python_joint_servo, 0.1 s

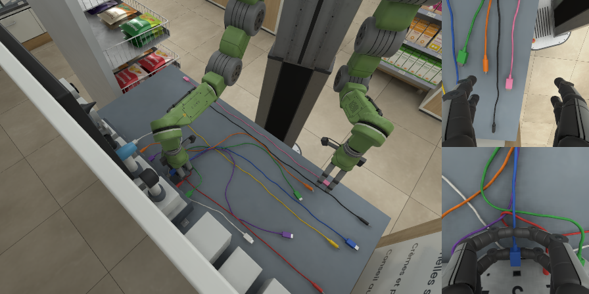R joints 10 13 17 67 139 120 61, 536 -277 23, 0 0 -100, 37 93 0, 0, tips 19 -8 131, 18 4 130, -18 13 130, -18 -15 130. L joints 9 -5 -9 129 116 153 92, 350 238 69, 0 0 -100, -96 26 0, 126, tips 18 74 147, 18 -74 147, -18 -74 147, -18 74 147. Torso joints 839. Base. Camera 835 13 821, -48 -20 -85, -39 92 1
right.servo_j([0.174, 0.231, 0.295, 1.166, 2.431, 2.090, 1.069])
right.gripper.move(0.000)
right.move_thumb(0.019, -0.008, 0.131)
right.move_index(0.018, 0.004, 0.130)
right.move_middle(-0.018, 0.013, 0.130)
right.move_ring(-0.018, -0.015, 0.130)
left.servo_j([0.152, -0.093, -0.150, 2.244, 2.025, 2.666, 1.604])
left.gripper.move(0.126)
left.move_thumb(0.018, 0.074, 0.147)
left.move_index(0.018, -0.074, 0.147)
left.move_middle(-0.018, -0.074, 0.147)
left.move_ring(-0.018, 0.074, 0.147)
torso.move(0.839)
base.move(0.000, 0.000, 0.000)

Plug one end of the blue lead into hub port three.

right.servo_j([0.165, 0.270, 0.283, 1.126, 2.413, 2.077, 1.065])
right.move_thumb(0.019, 0.011, 0.115)
right.move_index(0.018, -0.024, 0.106)
right.move_middle(-0.018, -0.014, 0.109)
right.move_ring(-0.018, 0.015, 0.109)
